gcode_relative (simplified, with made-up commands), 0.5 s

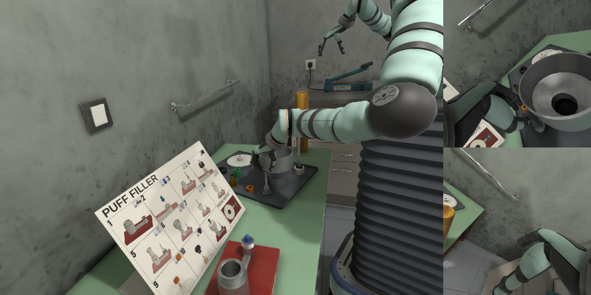R 377 -223 398, 0 0 -100, 100 0 0, 81, tips 13 -10 103, 18 89 104, 3 90 105. L 362 360 101, 3 -14 -99, -98 -19 0, 23, tips 13 -21 105, 18 -58 105, 4 -57 105. Base. Camera -59 957 489, 66 -65 -38, -73 -67 -13

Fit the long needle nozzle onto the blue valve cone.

T2 G91 G1 X-0.3 Y0.5 Z-41.1 A0.0 B0.0 C0.0 S12.0
T2 M100 (thumb) 0.1 -3.1 -0.3
T2 M100 (index) 0.0 3.8 -0.5
T2 M100 (middle) 0.0 5.1 0.2
